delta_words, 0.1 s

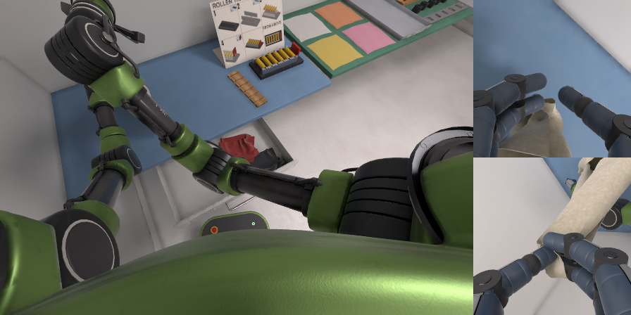R -330 273 462, -48 58 65, -20 66 -73, 0, tips 0 -3 142, 12 0 144, -12 2 145. L -549 630 697, -29 67 68, 57 -44 69, 11, tips 0 14 144, 12 -14 146, -12 -14 146. Base. Head -9 66. Camera 1544, 0 91 41, 100 0 0

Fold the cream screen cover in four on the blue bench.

R right 0t500522486i500482489m500480488 L down 4 near 1 open 16t500509501i500491500m500492500 B500500500
